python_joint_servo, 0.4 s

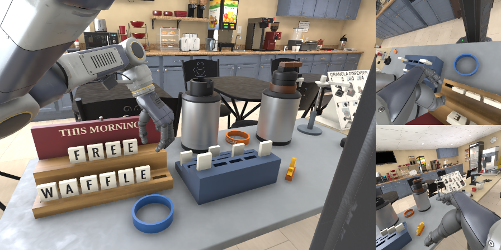R joints 29 -22 46 125 87 -87 -16, 299 -304 1049, 52 62 -58, 85 -45 28, 96, tips 15 -12 123, 21 106 124, 4 106 125, -13 107 122, -28 104 102. L joints 78 47 -88 96 70 -92 -87, 372 281 894, 9 22 -97, 20 95 23, 30, tips 15 -25 124, 24 -70 126, 7 -69 125, -10 -41 65, -22 -40 58. Torso joints 666. Base. Camera -141 107 1173, 91 14 -39, 16 -99 2
right.servo_j([0.502, -0.380, 0.798, 2.179, 1.521, -1.518, -0.287])
right.gripper.move(0.096)
right.move_thumb(0.015, -0.012, 0.123)
right.move_index(0.021, 0.106, 0.124)
right.move_middle(0.004, 0.106, 0.125)
right.move_ring(-0.013, 0.107, 0.122)
right.move_little(-0.028, 0.104, 0.102)
left.servo_j([1.365, 0.814, -1.528, 1.671, 1.225, -1.611, -1.519])
left.gripper.move(0.030)
left.move_thumb(0.015, -0.025, 0.124)
left.move_index(0.024, -0.070, 0.126)
left.move_middle(0.007, -0.069, 0.125)
left.move_ring(-0.010, -0.041, 0.065)
left.move_little(-0.022, -0.040, 0.058)
torso.move(0.666)
base.move(0.000, 0.000, 0.000)

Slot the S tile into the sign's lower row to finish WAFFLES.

right.servo_j([0.503, -0.381, 0.797, 2.178, 1.521, -1.517, -0.289])
left.servo_j([1.377, 0.710, -1.502, 1.732, 1.035, -1.493, -1.036])
left.move_thumb(0.016, -0.025, 0.124)
left.move_middle(0.007, -0.069, 0.126)
left.move_ring(-0.010, -0.040, 0.066)
left.move_little(-0.021, -0.040, 0.058)
